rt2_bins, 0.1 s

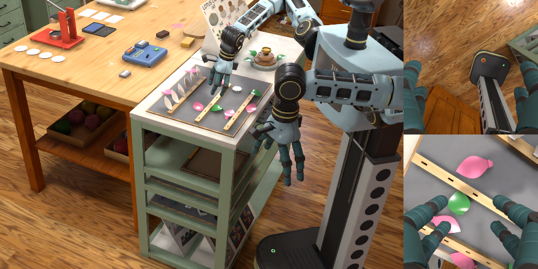R 359 -388 964, 23 -5 -97, -14 -99 1, 52, tips 19 -35 132, 19 34 131, -19 34 131, -19 -34 131. L 431 349 1190, 0 0 -100, 24 -97 0, 112, tips 19 66 131, 19 -66 131, -19 -66 131, -19 66 131. Base. Camera 855 1163 1918, -22 -78 -59, -97 25 3

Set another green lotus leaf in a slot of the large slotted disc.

0 129 129 122 128 128 128 136 128 128 128 128 128 128 128 128 128 128 128 128 128 128 128 128 128 128 0 128 128 128 128 128 128 128 128 128 128 128 128 128 128 128
